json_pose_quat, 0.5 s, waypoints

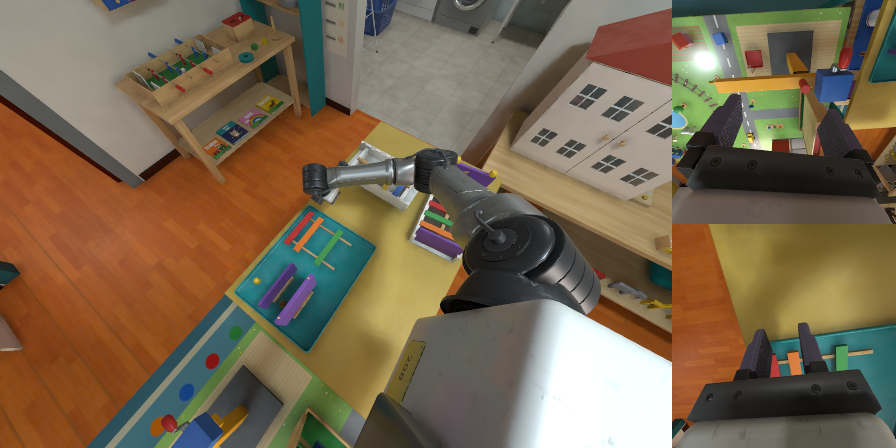R 458 -409 103, -2 -34 -94, -100 3 1, 35. L 349 383 329, 8 -5 -100, -28 -96 2, 94. Base. Head -57 64. Camera 194 -51 795, 24 -36 -90, -84 -55 0
{"right": {"position": [0.458, -0.409, 0.103], "rotation": [0.127, 0.685, -0.707, 0.119], "gripper": 0.035}, "left": {"position": [0.349, 0.383, 0.329], "rotation": [0.018, 0.989, -0.141, 0.045], "gripper": 0.094}, "base": [0.000, 0.000, 0.000], "head": [-0.993, 1.125]}

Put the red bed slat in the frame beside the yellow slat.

{"right": {"position": [0.504, -0.323, 0.083], "rotation": [0.128, 0.687, -0.704, 0.123]}, "head": [-0.991, 1.125]}
